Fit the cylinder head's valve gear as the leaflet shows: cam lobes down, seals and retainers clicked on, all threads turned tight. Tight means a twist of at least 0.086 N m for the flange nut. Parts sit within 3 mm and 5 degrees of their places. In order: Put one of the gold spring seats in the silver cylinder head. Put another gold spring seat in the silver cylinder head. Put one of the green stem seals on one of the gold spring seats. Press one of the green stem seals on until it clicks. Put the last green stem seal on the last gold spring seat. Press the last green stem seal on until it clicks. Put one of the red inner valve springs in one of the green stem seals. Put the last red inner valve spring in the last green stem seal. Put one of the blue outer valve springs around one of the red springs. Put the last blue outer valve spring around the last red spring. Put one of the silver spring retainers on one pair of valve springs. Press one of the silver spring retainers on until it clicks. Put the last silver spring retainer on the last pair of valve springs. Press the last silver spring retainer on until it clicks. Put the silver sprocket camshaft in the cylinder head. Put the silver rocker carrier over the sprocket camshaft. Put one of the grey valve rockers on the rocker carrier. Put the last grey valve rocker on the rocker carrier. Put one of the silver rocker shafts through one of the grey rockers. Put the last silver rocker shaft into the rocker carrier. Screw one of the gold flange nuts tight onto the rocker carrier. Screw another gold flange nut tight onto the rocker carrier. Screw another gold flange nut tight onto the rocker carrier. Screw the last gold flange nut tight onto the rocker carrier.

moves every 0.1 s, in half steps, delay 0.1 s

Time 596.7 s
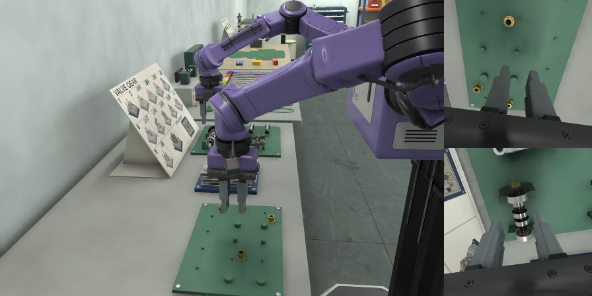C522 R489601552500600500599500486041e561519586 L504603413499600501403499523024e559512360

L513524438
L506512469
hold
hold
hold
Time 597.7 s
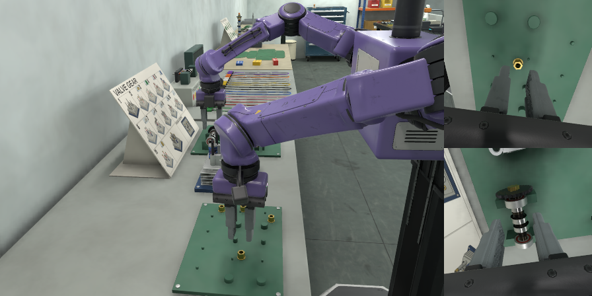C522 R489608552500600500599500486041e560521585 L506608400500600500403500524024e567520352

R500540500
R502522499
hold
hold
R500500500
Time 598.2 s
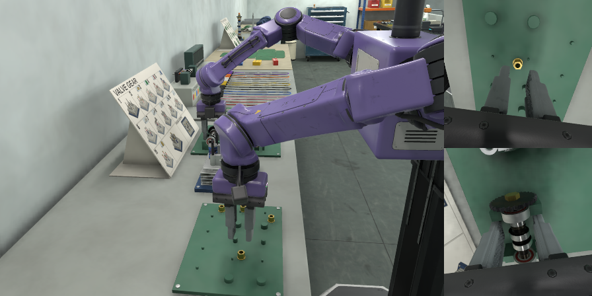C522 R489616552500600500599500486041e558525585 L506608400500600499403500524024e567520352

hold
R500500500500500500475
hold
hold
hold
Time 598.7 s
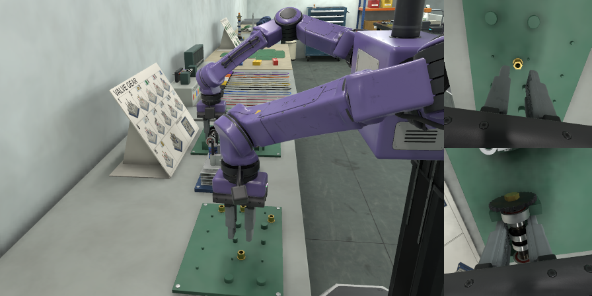C522 R489616552500600500599500486026e558525585 L506608400500600499403500524024e567520352

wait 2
R500468500e509492507
R501436493
R504402472
R512390447 L502500499
R518396419
R523408399e498448464
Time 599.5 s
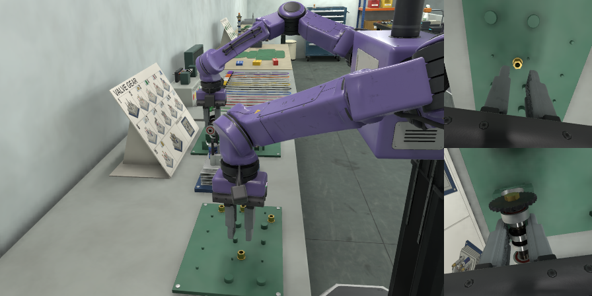C522 R490603549500600500599500486026e560519584 L506608400500600499403500524024e566520352

R525418390e492452456
R527424384e490454450
R527434380e486454441
R529448373e481460434
R530468370e476468428
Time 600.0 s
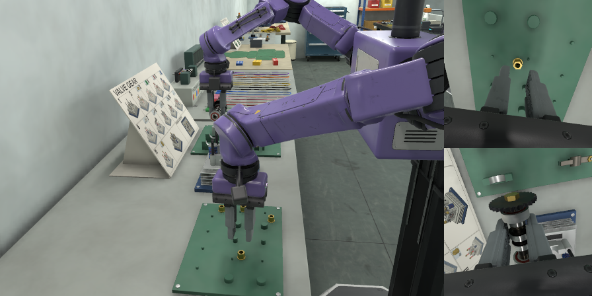C522 R495584525500600500599500486026e559507575 L506608400500600499403500524024e567520352

R529486368e474478422
R528500377e473486425
R525512394500502500500e475496430
R517532428e477506451
R510552461
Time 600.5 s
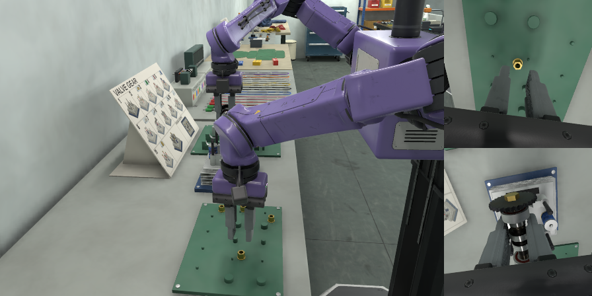C522 R501581497500600501599500486026e553502558 L506608400500600499403500524024e566520352

R503560486
R501560497
R501540502
hold
hold
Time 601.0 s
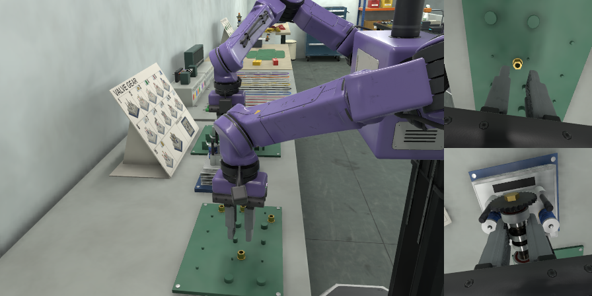C522 R502593492500600501599500485026e549506554 L506608400500600499403500524024e567520352

hold
hold
R500506500
R499512498500498500500
R499522498
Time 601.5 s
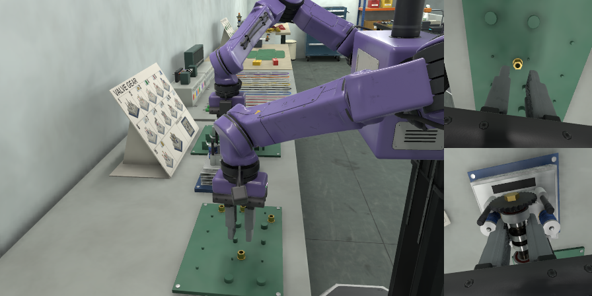C522 R502594492500600501599500485026e549506554 L506608400500600499403500524024e567520352

R500526500
R501530502
R501526502
R500522500
R500516500
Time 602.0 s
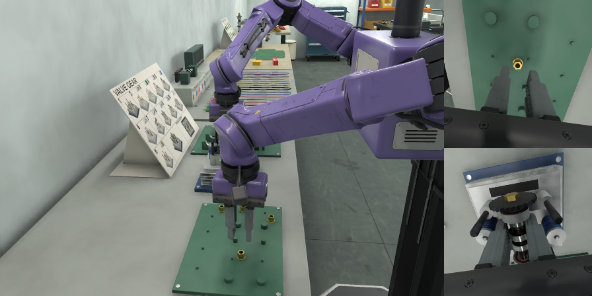C522 R502600492500600501599500486026e547509553 L506608400500600499403500524024e567520352

R500510500
R500506500
R500504500
hold
hold
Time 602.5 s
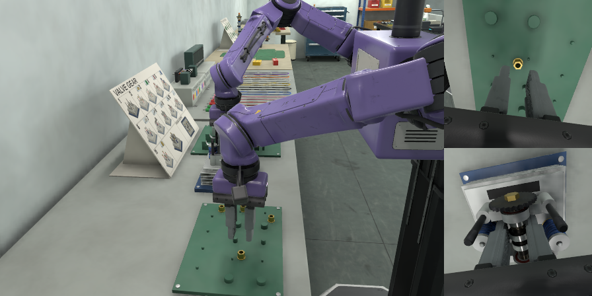C522 R502603492500600501599500486026e547510552 L506608400500600499403500524024e567520352

R500502500499500498511
hold
hold
hold
hold
hold
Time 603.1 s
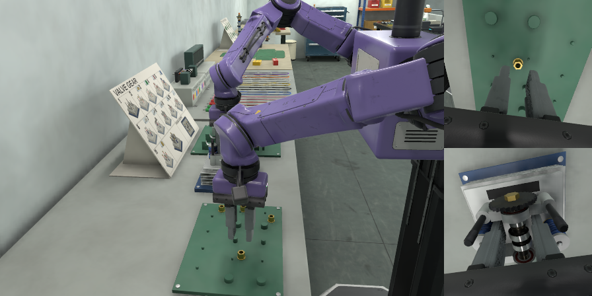C522 R502603492501600500599499486037e546510552 L506608400500600499403500524024e567520352

hold
hold
R500470500e508490508
R500436500e516476513
R500398500e528460514
R501382502e533454512
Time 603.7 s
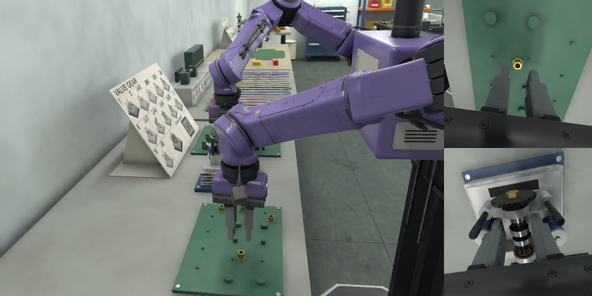C522 R502598492501600500599499486037e548509553 L506608400500600499403500524024e567520352

R501392513500504500500e534458514
R500416530500512500500e534466523
R500458561500530500500e533476538
R499494590500546500540e535484552
R498520614500558500540e535492563
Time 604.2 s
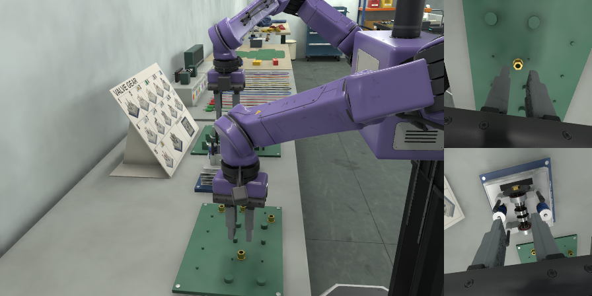C522 R502578497500600500598500479037e555500558 L506608400500600500403500524024e567520352

R498532624500562500540e536498565
R498536629500564500517e538502564
R498538629500564500500e538506560
R499538631500566500500e537508556
R499538631502564499500e537510552
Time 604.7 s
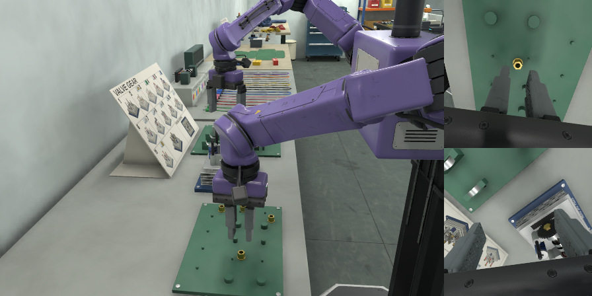C522 R502584523500600499578500437094e564500572 L506608400500600500403500524024e567520352

R497538632502564499500e533512547
R497538632502564499500e531514543
R499538631500566500500e530516540
R499538631500564500500e526518537
R498538629500564500500e522520532
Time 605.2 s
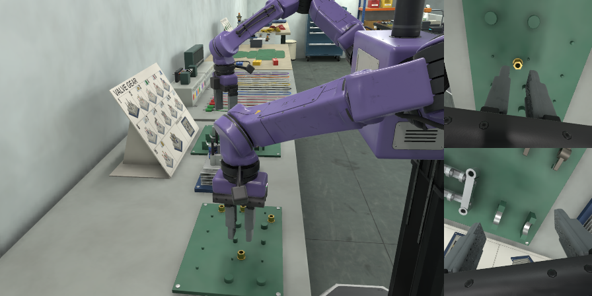C522 R501593553500600499538500407094e571503583 L506608400500600500403500524024e567520352

R497536627502564499500e516522528
R497534616502558499500
R498528598502548499500
R501518563500530500500
hold
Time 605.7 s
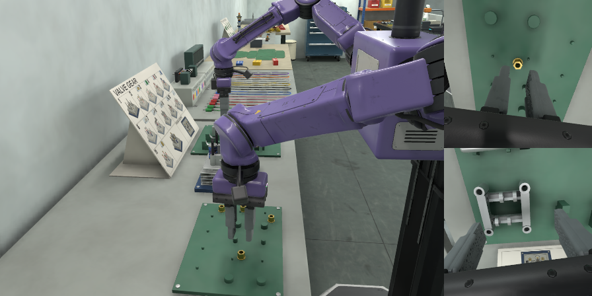C522 R501601579500600499493499400094e575507589 L506608400500600499403500524024e567520352

R500500506501504502500
hold
R500500500
R500504500
R500520500502500499500
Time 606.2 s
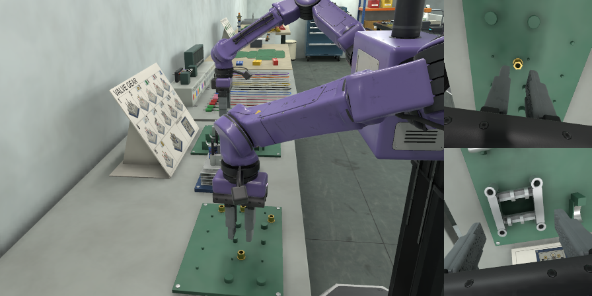C522 R501601583499600499486499401094e575508590 L506608400500600499403500524024e567520352

R500538500
R500552500
R500556500
R500546500
R500534500e489518505
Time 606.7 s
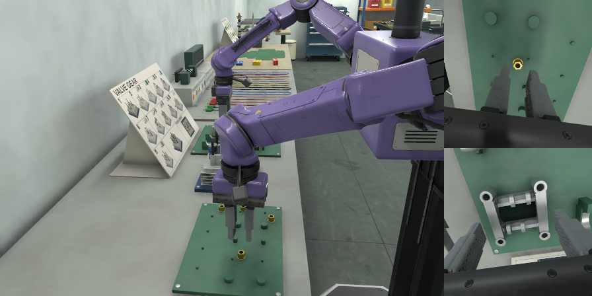C522 R501610583500600500486500401094e572511590 L506608400500600499403500524024e567520352

R500518500
hold
hold
hold
R500498500500500500487
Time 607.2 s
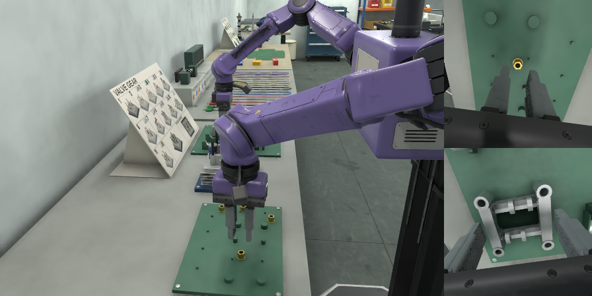C522 R501614583500600500486500401094e571513590 L506608400500600499403500524024e566520352

hold
R500500500
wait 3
R500470496
R502440488
R501416461
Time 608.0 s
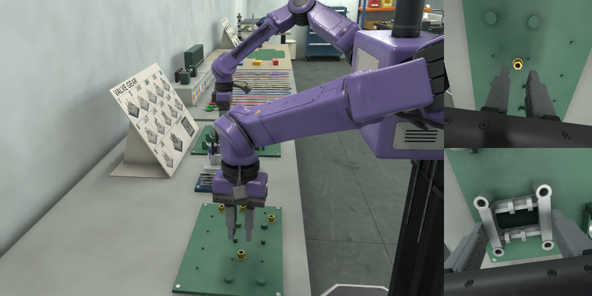C522 R501613583500600500486500401086e571512590 L506608400500600499403500524024e566520352

R503412431e514452477
R502422402e502452464
R501434384e495454457
R502444376e486456447
R503446373e485458443
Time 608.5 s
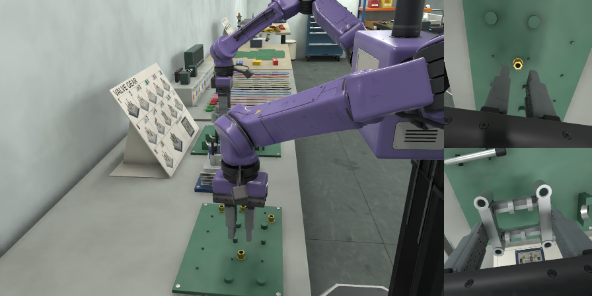C522 R501596568500600501486501401086e573502584 L506608400500600499403500524024e566520352

R503446373e484460442
R503448373e484464437
R503448373e483466435
R503450373e485470433
R503458373e481476430
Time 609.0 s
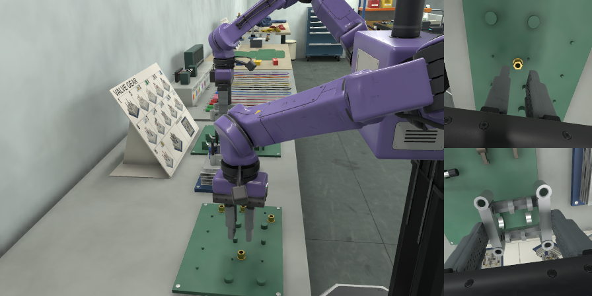C522 R501584540500600501486501401086e570493571 L506608400500600499403500524024e566520352

R503470375e476482428
R502484377e473490427
R502496377e471496426
R503504379e470502424
R502504382e472506423
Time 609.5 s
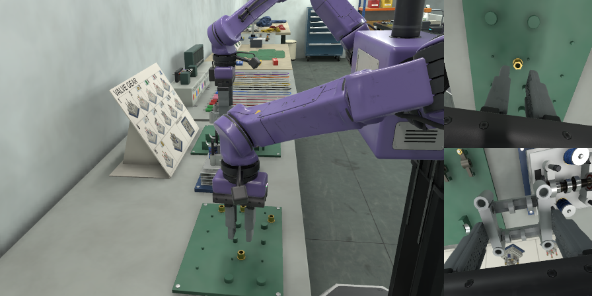C522 R501579512500600501486501401086e565489555 L506608400500600499403500524024e566520352

R500504393e475508430
R500504409
R502502443
R502502473
hold
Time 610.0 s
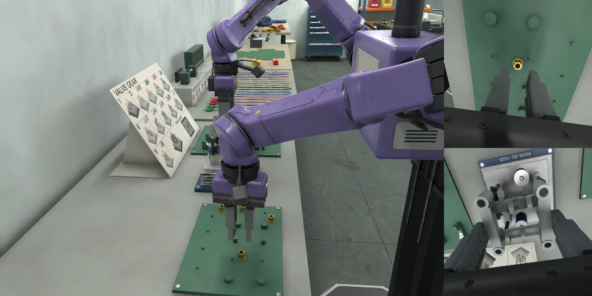C522 R502580490500600501486501401086e560490540 L506608400500600499403500524024e566520352

hold
hold
R501500502
R499504503
R499508503
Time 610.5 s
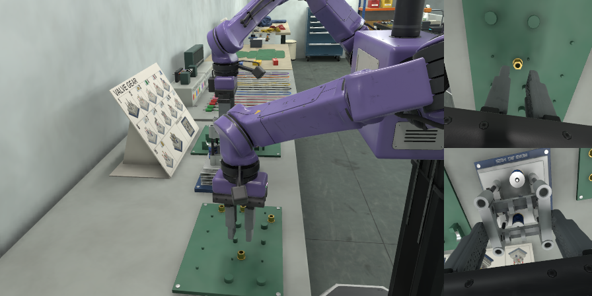C522 R502580489500600500486500401086e560491539 L506608400500600499403500524024e566520352

R501510502
R500512500
R502516499
R500524500
R500532500
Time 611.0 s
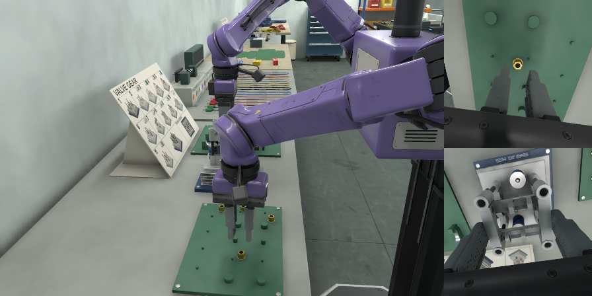C522 R502582489500600500486500401086e559491539 L506608400500600499403500524024e566520352

R500538500
R501538502
R501534502
R500526500
R500518500
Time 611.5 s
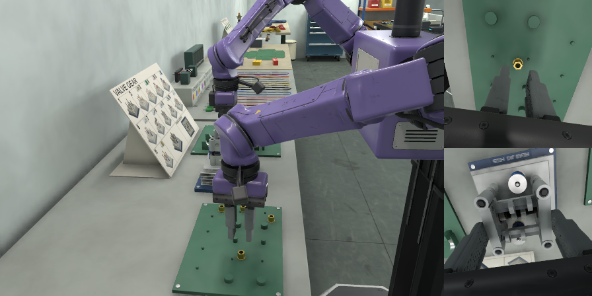C522 R502590489500600500486500401086e556494538 L506608400500600499403500524024e566520352

R500510500
hold
hold
hold
R501502502500500500510
hold
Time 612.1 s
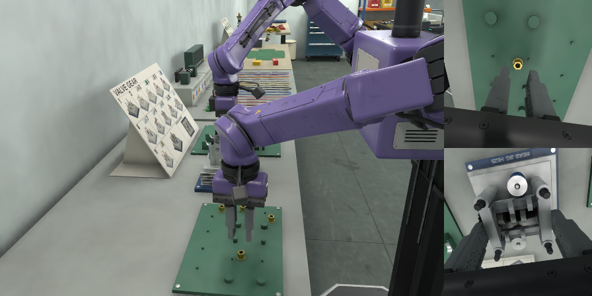C522 R502593489500600500486500401086e555495537 L506608400500600499403500524024e566520352

hold
R500500500
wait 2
R503474503e507494510
R506450508
R518442527
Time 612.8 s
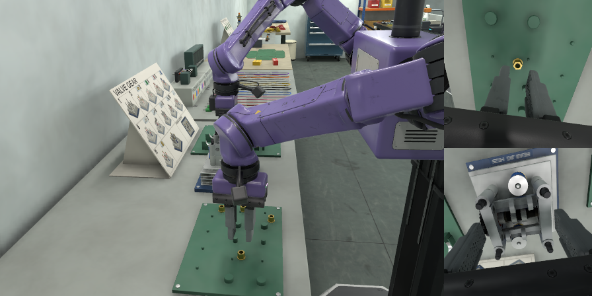C522 R502591490500600500486500401094e556494537 L506608400500600500403500524024e566520352

R533454547
R549478575
R561498592500500500460e551470574
R567518602499500498460e551478578
R570532603501500497460e548488577
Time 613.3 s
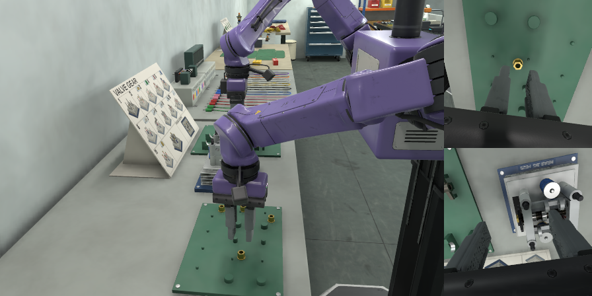C522 R511584503499600500486500401064e565487548 L506608400500600500403500524024e567520352

R566546600501500497466
R565556596
R564562595
R562562591
R554554581e528506545
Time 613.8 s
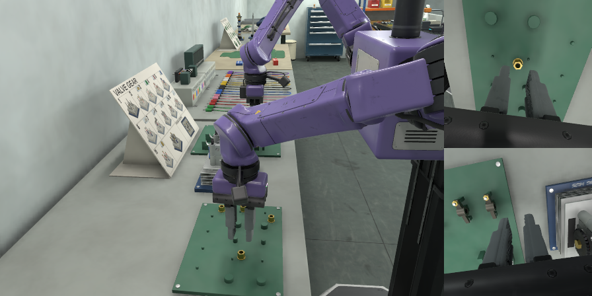C522 R525595525500600500486500401020e575486563 L506608400500600500403500524024e567520352

R544544564e520508537
R527526538
R514512518
hold
R500500500
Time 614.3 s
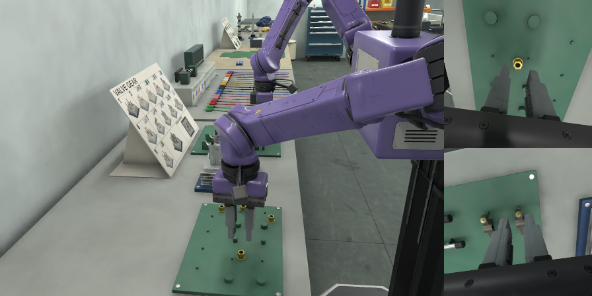C522 R533603535500600500486500401020e579487571 L506608400500600499403500524024e567520352

hold
R498504501
R500520500501502502500
R500540500
R501554497
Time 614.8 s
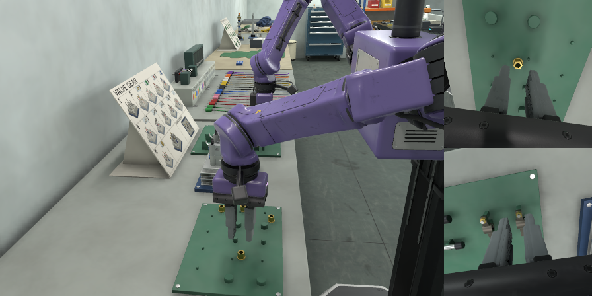C522 R533605535500600500486500401020e578487570 L506608400500600499403500524024e567520352

R499556498
R500548500
R501534502498500501500
R501518502
hold
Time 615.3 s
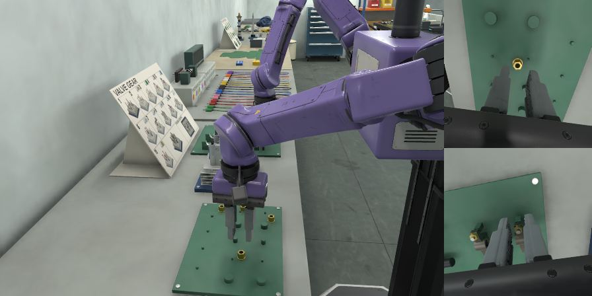C522 R533615535500600500485500401020e569490565 L506608400500600499403500524024e567520352

R500502500
hold
hold
R500500500500500500487
hold
hold
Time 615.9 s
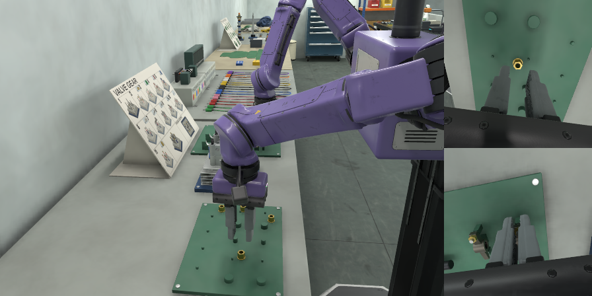C522 R533616535500600500485500401009e568491565 L506608400500600499403500524024e567520352

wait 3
R499470498e522492517
R498440494e546482526
R493408479e560474523
R488396462e555472507
R478396438e535474485
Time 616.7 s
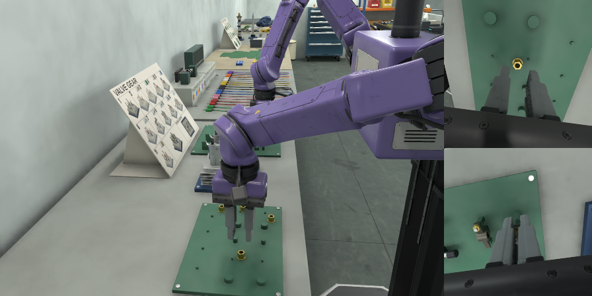C522 R532607534500600500485500401009e575488568 L506608400500600499403500524024e566520352

R468404420e513478469
R464414409e495482457
R462424401e484486446
R461442393e468492435
R458462385e457500425
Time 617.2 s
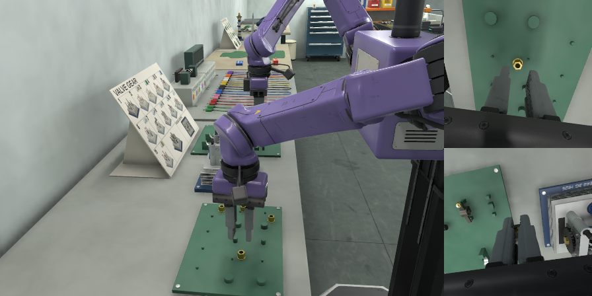C522 R525586517500600500485500401009e578483562 L506608400500600499403500524024e566520352

R454480381e447508416
R455494382e446516414
R461506397e450520423
R469518417e457522435
R481534449e466522456
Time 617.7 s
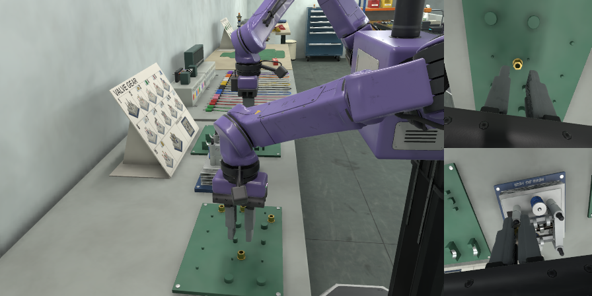C522 R516581492500600501485501401009e568485544 L506608400500600499403500524024e567520352

R490546476e473520472
R495538493e484514487
Re494506496
hold
hold
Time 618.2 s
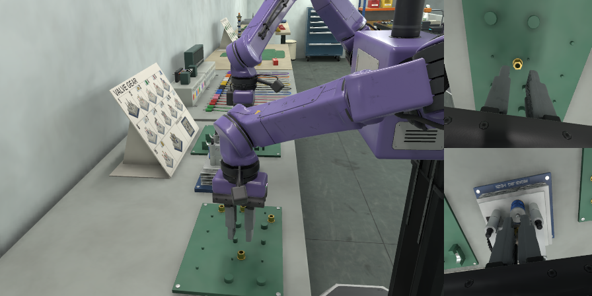C522 R513588485500600500485500401009e562488537 L506608400500600499403500524024e567520352

hold
R499504503501500502500
R499508503501498502500
R500512500
R500514500
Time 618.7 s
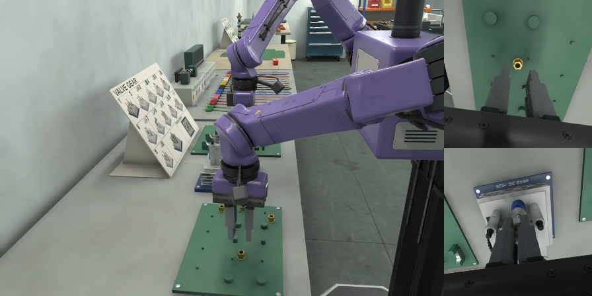C522 R513589486499600500485500401009e562488537 L506608400500600499403500524024e567520352

R500516500
R500516500
R500516500
R500514500
R500512500
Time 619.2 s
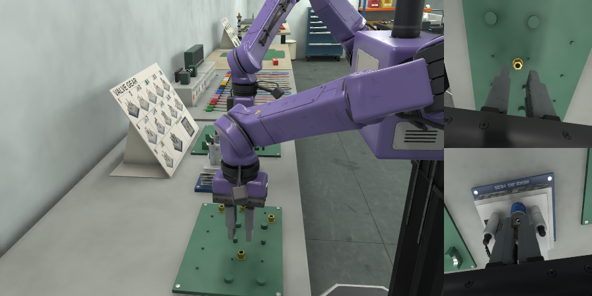C522 R513593486499600500486500401009e561490536 L506608400500600499403500524024e567520352

R500510500
hold
hold
hold
R501500502500500500506
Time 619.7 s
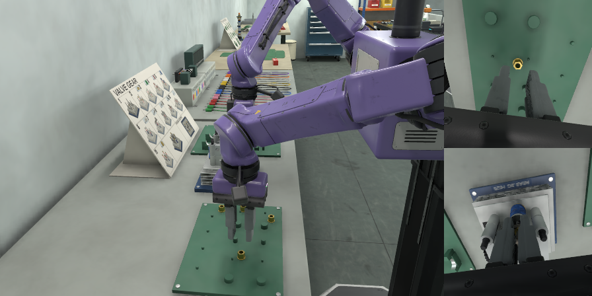C522 R513595486499600500486500401009e560490535 L506608400500600499403500524024e567520352

hold
hold
hold
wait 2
R500470500
R502442504e520482522
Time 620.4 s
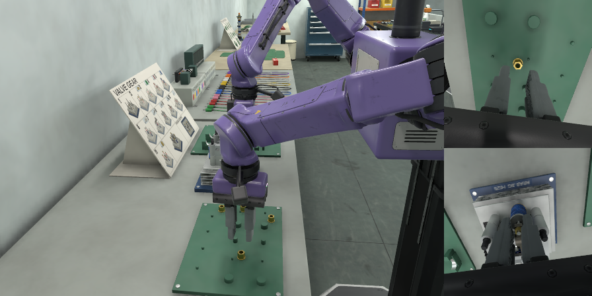C522 R513595486499600500486500401015e560490535 L506608400500600499403500524024e567520352

R506428519
R515436539
R524462572
R533488599499500498505
R538512616e543488586
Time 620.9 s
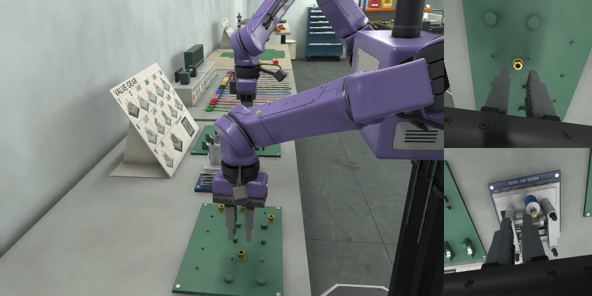C522 R516582494499600500486500401015e567485543 L506608400500600500403500524024e567520352

R541526624e543496586
R541540624e539502581
R541546622e538508575
R539552618e537512571
R539554618e536516569
